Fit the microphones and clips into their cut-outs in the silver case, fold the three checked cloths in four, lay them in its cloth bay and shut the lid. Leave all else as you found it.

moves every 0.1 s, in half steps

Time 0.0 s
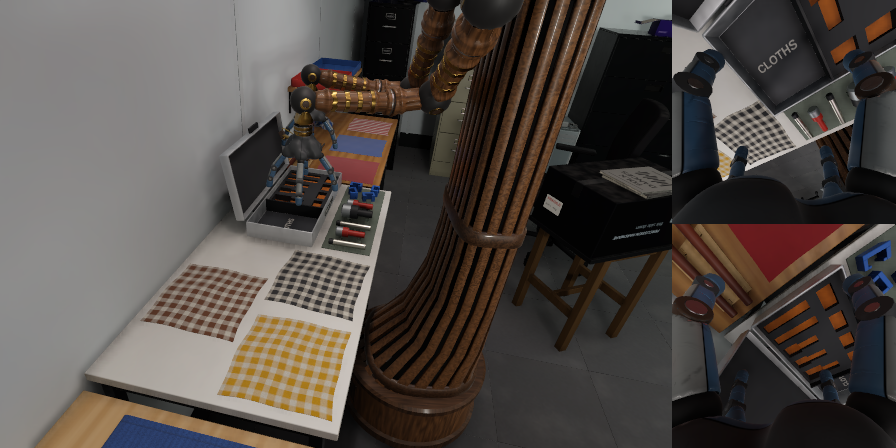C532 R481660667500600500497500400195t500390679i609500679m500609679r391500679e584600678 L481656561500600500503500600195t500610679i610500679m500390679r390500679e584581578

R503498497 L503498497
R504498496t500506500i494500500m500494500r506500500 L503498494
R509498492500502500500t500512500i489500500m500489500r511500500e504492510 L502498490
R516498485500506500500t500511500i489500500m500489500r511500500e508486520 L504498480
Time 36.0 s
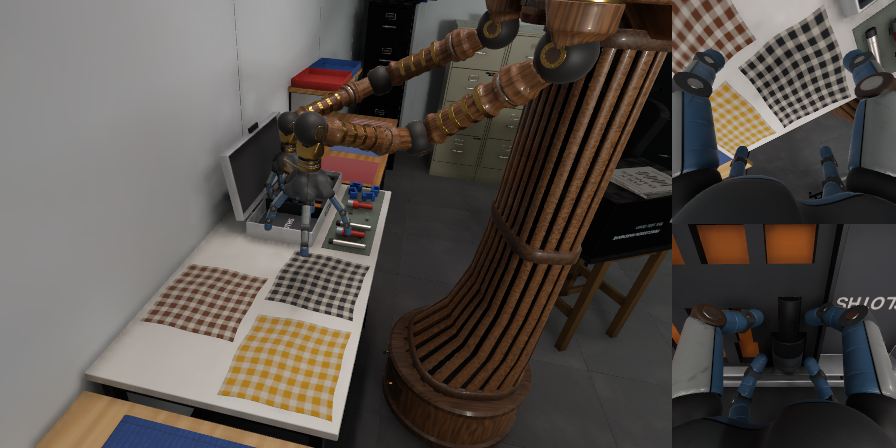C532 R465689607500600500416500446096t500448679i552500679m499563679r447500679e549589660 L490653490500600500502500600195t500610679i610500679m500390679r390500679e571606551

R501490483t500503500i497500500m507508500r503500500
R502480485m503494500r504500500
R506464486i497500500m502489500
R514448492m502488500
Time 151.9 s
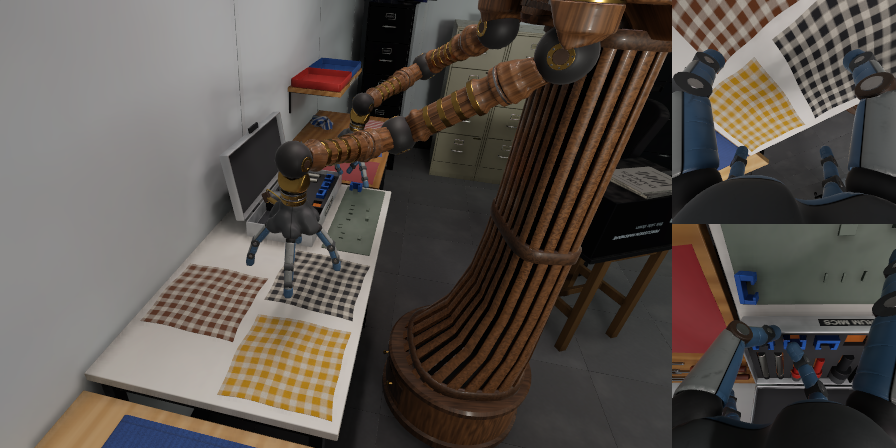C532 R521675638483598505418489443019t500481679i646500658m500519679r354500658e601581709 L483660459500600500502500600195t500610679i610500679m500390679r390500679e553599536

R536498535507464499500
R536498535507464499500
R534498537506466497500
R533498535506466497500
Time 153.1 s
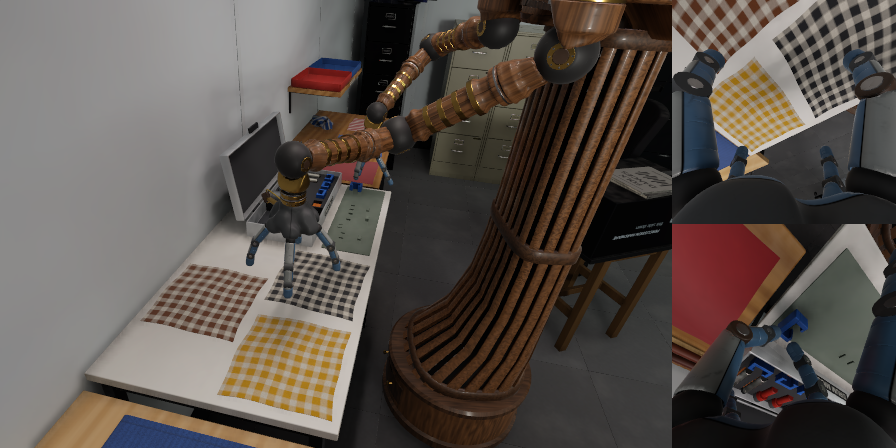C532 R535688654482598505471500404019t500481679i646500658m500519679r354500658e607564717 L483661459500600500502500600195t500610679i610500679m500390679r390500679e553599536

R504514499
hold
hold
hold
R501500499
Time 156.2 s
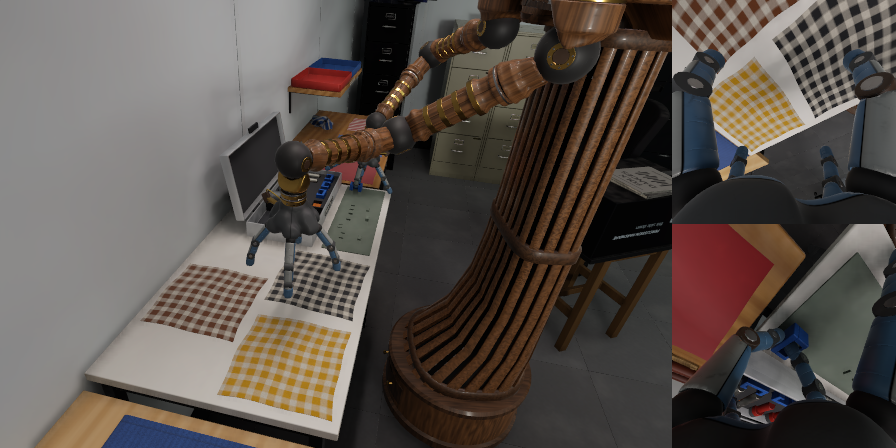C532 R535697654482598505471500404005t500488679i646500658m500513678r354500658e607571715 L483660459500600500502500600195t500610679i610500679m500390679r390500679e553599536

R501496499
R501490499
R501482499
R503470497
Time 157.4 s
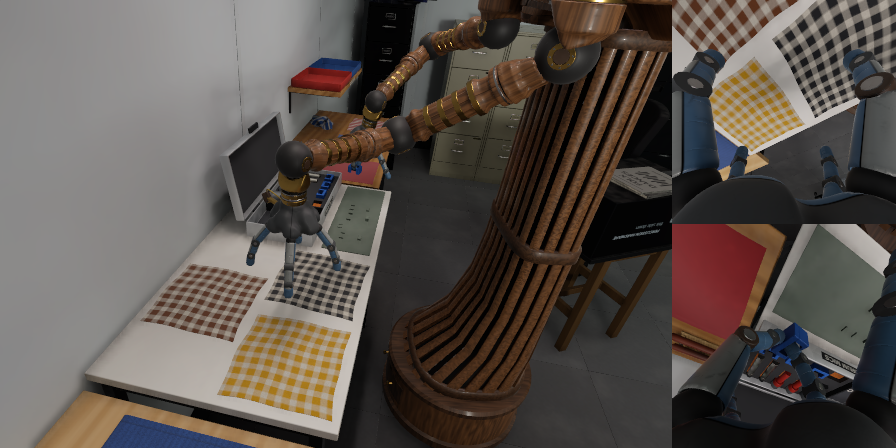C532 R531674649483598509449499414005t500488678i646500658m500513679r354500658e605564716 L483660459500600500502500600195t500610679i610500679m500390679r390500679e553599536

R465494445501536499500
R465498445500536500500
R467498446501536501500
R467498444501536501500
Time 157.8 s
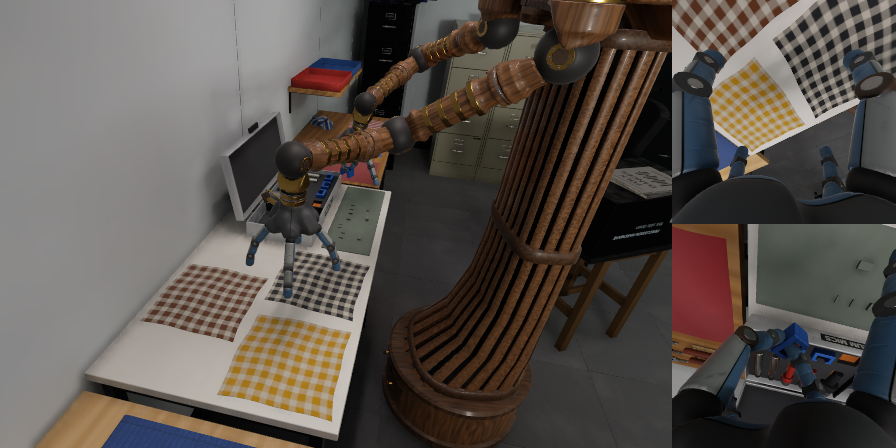C532 R523673638487598514427500432005t500488678i646500658m500513679r354500658e594576708 L483660459500600500502500600195t500610679i610500679m500390679r390500679e553599536

R465500445501536501500
R465500445501536501500
R465498445501536501500e447538446
R465498445501536501500e448536444
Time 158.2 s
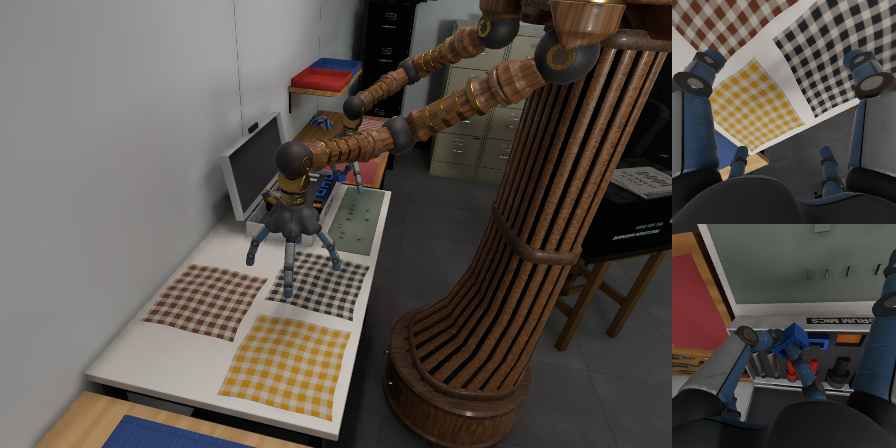C532 R515673626492598517411500455005t500488678i646500658m500513679r354500658e582586696 L483660459500600500502500600195t500610679i610500679m500390679r390500679e553599536

R465498445501536501500e450534443
R467498446499536501500
R467498446499536501500
R467498446501536501500
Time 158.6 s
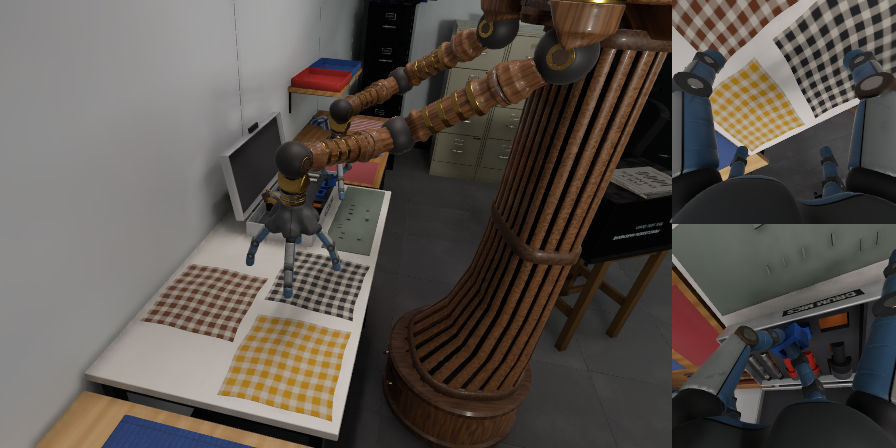C532 R507673614497598518402500482005t500488678i646500658m500513679r354500658e573594684 L483660459500600500502500600195t500610679i610500679m500390679r390500679e553599536

R464498446501534501500
R464500446500534503500
R467504446500534503500e458514438
R472520455501530501500
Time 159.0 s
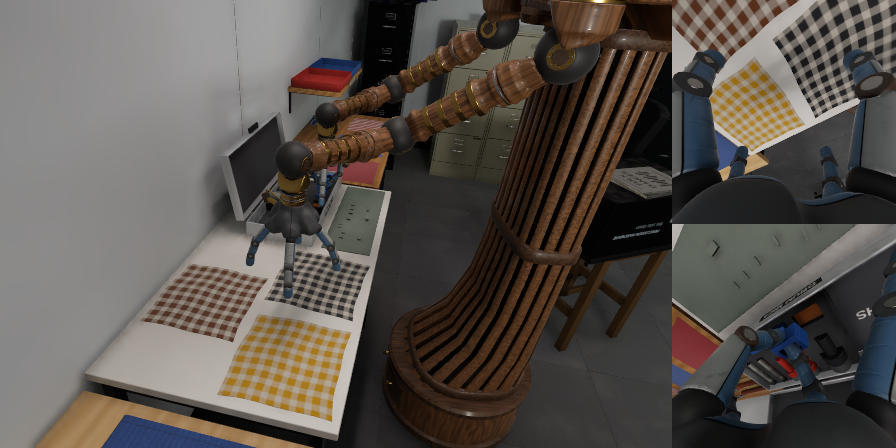C532 R499674603502598519400500510005t500488678i646500658m500513679r354500658e564599670 L483661459500600500502500600195t500610679i610500679m500390679r390500679e553599536

R477536464501522501500
R488542478500510503500
R496538493
R503530497
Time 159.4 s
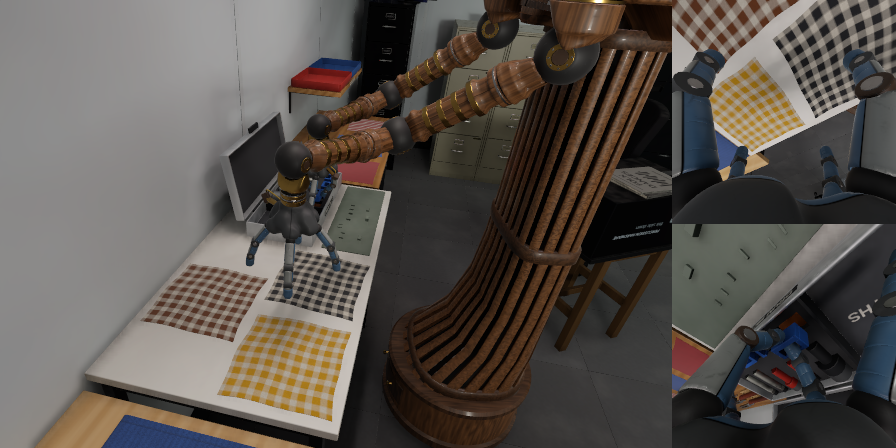C532 R496682598504598520402500520005t500488678i646500658m500514679r354500658e562603662 L483661459500600500502500600195t500610679i610500679m500390679r390500679e553599536

R503518500499500501500
R501508501
hold
hold
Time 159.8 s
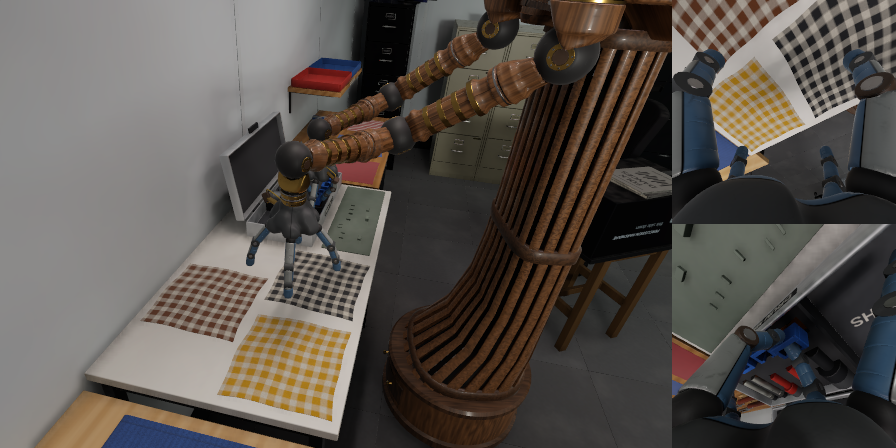C532 R496685598503598519402500521005t500488678i646500658m500514679r354500658e563604662 L483661459500600500502500600195t500610679i610500679m500390679r390500679e553599536

hold
R503498497
hold
R503500497
R503502497
R503504497
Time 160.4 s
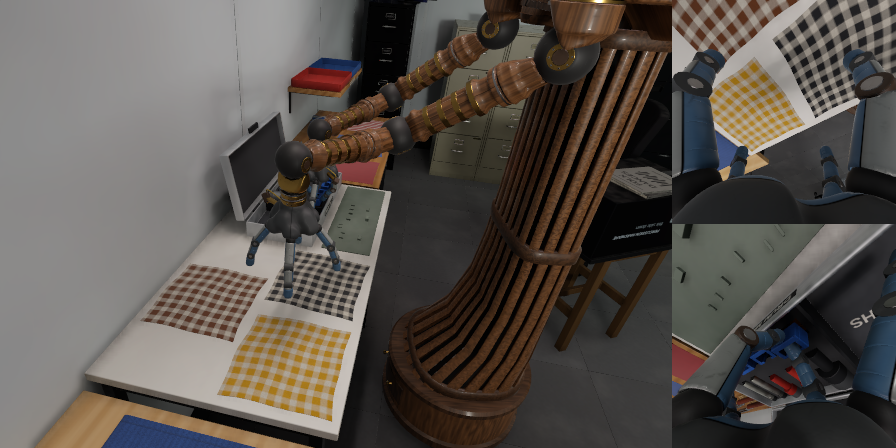C532 R496686597503598519402499520005t500488678i646500658m500514679r354500658e563604661 L483660459500600500502500600195t500610679i610500679m500390679r390500679e553599536

R500504497
R501504499
R501504499
R501506499e493496496
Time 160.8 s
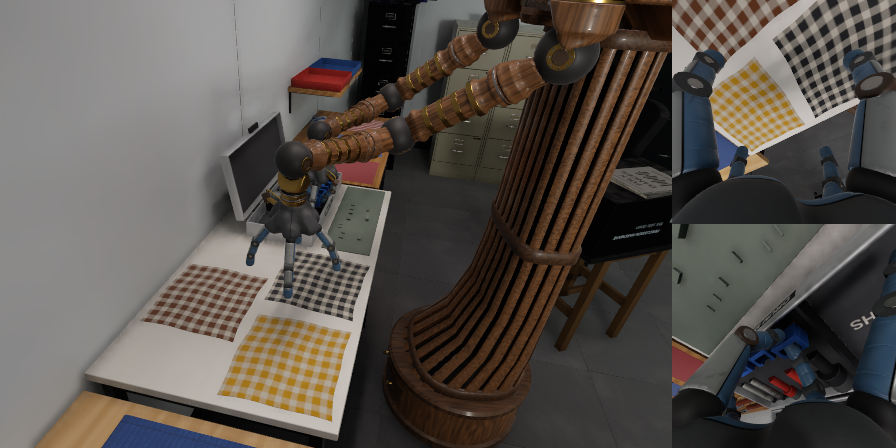C532 R495687597503598519402500520005t500488678i646500658m500514679r354500658e563604661 L483661459500600500502500600195t500610679i610500679m500390679r390500679e553599536

R503506497
R504504499
R503504500
hold
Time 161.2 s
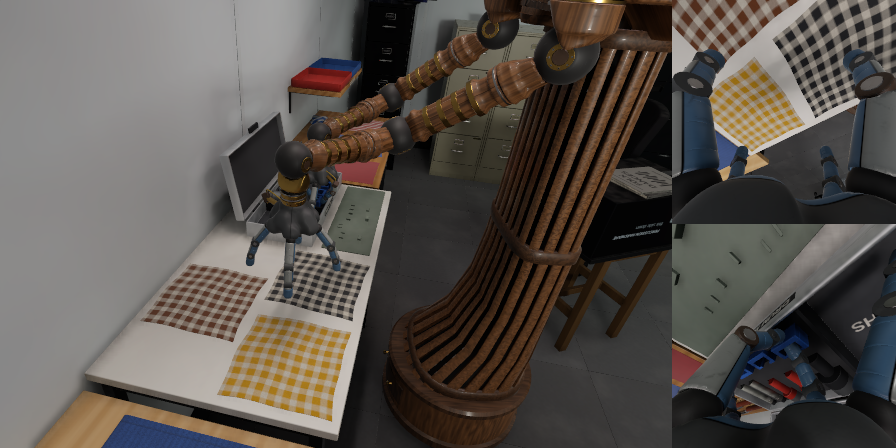C532 R496689597503598519402499520005t500488678i646500658m500514679r354500658e562604661 L483661459500600500502500600195t500610679i610500679m500390679r390500679e553599536

R501500499
R503500497
hold
hold
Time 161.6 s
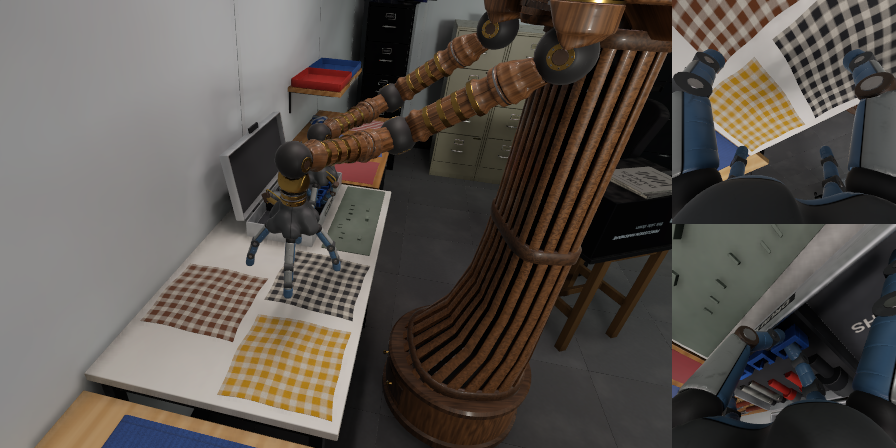C532 R496689597503598519402499520005t500488678i646500658m500514679r354500658e562605661 L483661459500600500502500600195t500610679i610500679m500390679r390500679e553599536

hold
Rt500500501m500496498
Rt500499500m500499500
Rm500501500
Rt500499499m500502500
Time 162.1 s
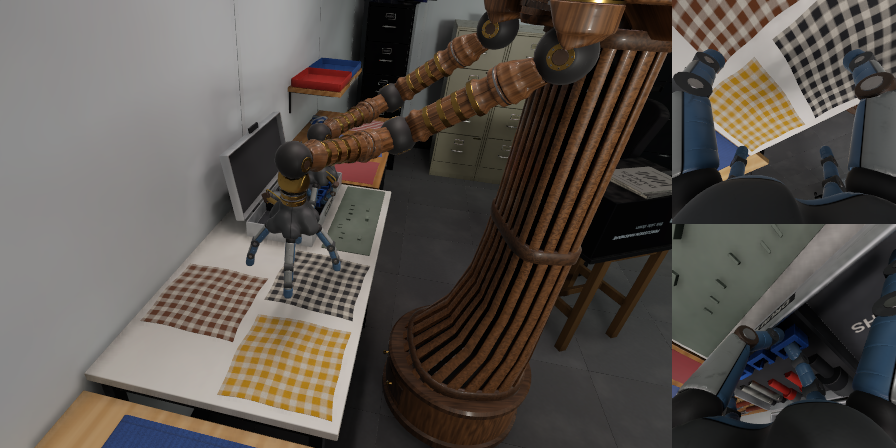C532 R496689597503598519402499520008t500487679i646500658m500514679r354500658e562605661 L483661459500600500502500600195t500610679i610500679m500390679r390500679e553599536

Rt500498499m500503499
Rt500497500m500503500
Rt500496500m500503500
Rm500501500
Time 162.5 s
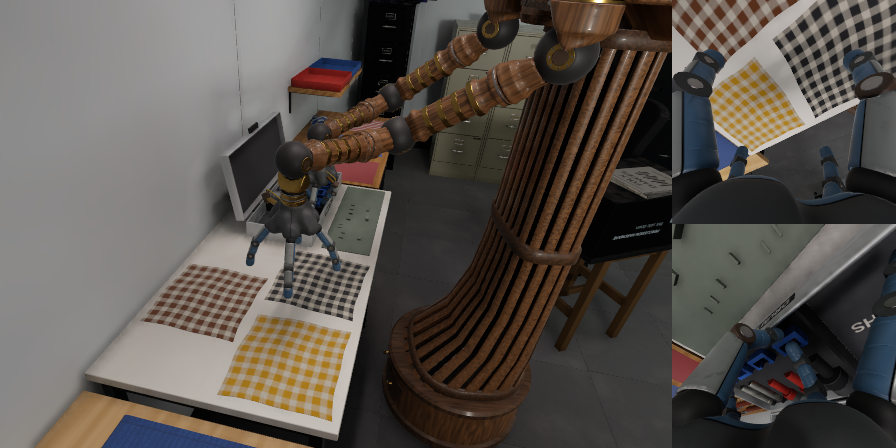C532 R496689597503598519402499520012t500486677i646500658m500517679r354500658e562604661 L483661459500600500502500600195t500610679i610500679m500390679r390500679e553599536

Rt500496501
R503498500
R503496500t500496502
R504492499
R504490499t500496502
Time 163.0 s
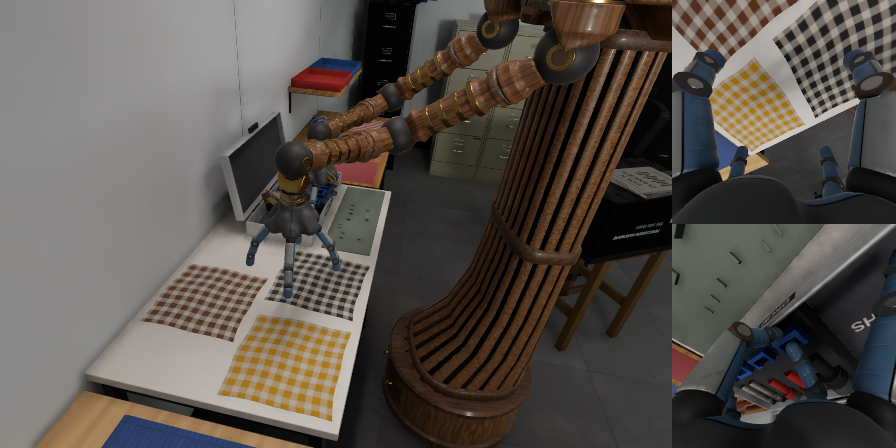C532 R496688597503598519402499520014t500484677i646500658m500518679r354500658e562604661 L483661459500600500502500600195t500610679i610500679m500390679r390500679e553599536

R501490499t500497502
R501488499
R501486499
R503488500
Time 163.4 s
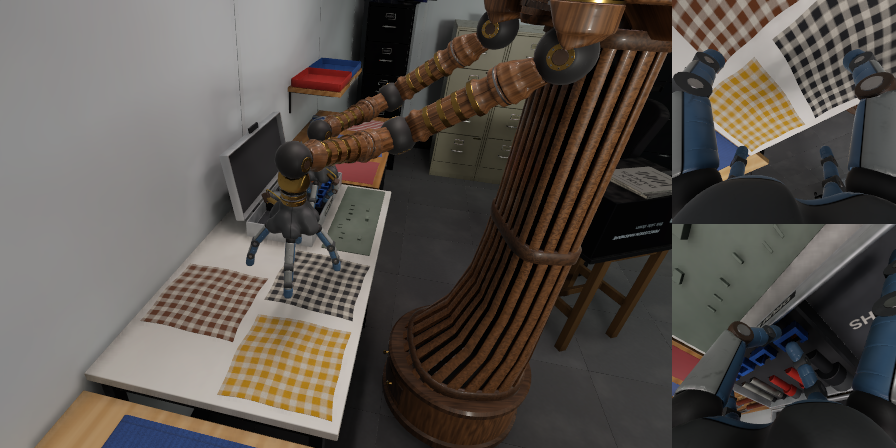C532 R496686597503598519402499520017t500481679i646500658m500518679r354500658e562604661 L483661459500600500502500600195t500610679i610500679m500390679r390500679e553599536

R501488501t500501499
hold
R501494499t500501500
hold
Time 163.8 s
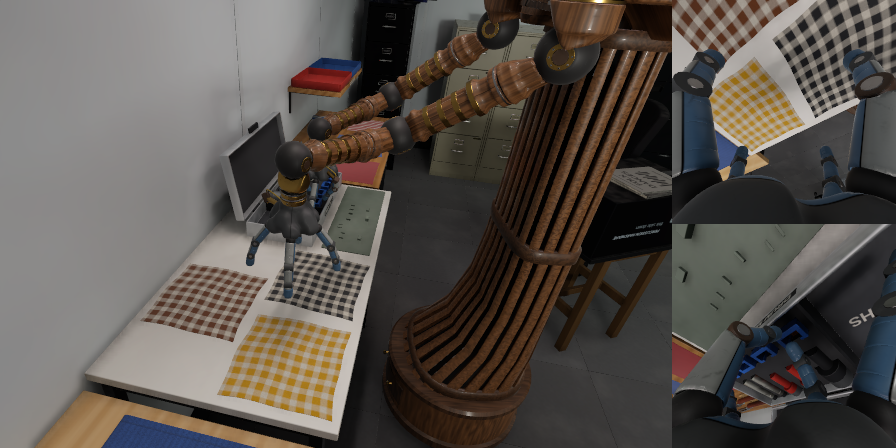C532 R496685597503598519402499520016t500482678i646500658m500518679r354500658e562603662 L483660459500600500502500600195t500610679i610500679m500390679r390500679e553599536

R501498499
Rm500501500
R501496499t500494500m500506500
R501494499t500493500m500507500
R503488500
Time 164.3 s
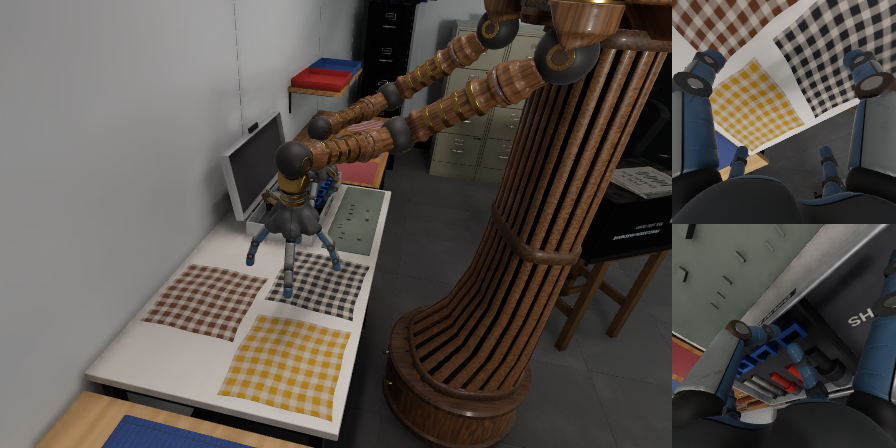C532 R496684597503598519402499520024t500478679i646500658m500522678r354500658e562603662 L483660459500600500502500600195t500610679i610500679m500390679r390500679e553599536

R503482500
R501478499
R501476499e489486502
R504472499500494500500
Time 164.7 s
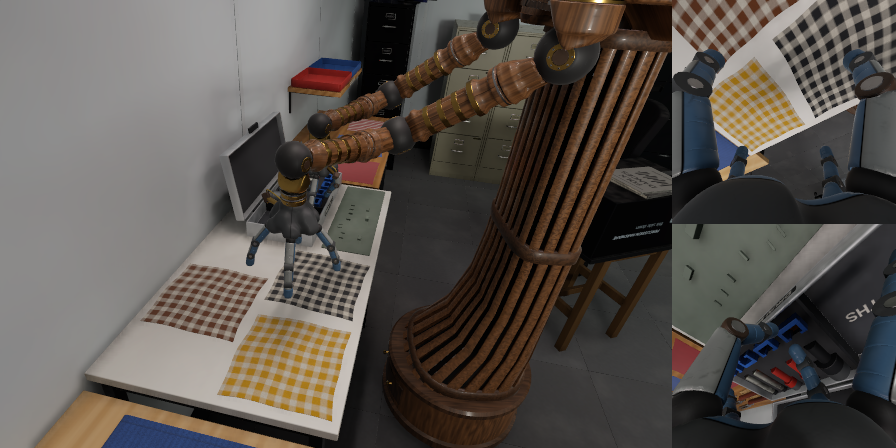C532 R496681597503598519402499520030t500475679i646500658m500525679r354500658e561602663 L483660459500600500502500600195t500610679i610500679m500390679r390500679e553599536

R507472496499484499500
R509472495497474497500
R509472492497468497500
R513476488497466497500
